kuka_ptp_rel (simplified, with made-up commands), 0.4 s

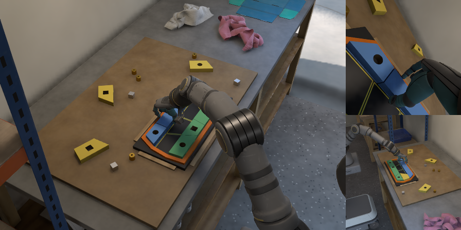R joints 24 38 -20 82 48 34 -74, 539 -314 890, -1 -20 -98, 100 -1 -1, 30, tips 13 10 105, 13 68 105, 5 37 53. Torso joints 481. Base. Camera 68 501 1798, 35 -64 -69, -87 -49 1

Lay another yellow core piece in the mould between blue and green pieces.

PTP_REL {A1 -0.21, A2 -0.31, A3 -0.32, A4 -0.17, A5 -0.36, A6 0.45, A7 0.48}
GRIP(31.8)
SET_index({index_x 0.0, index_y 1.1, index_z 0.0})
SET_middle({middle_x 0.0, middle_y -0.1, middle_z 6.3})
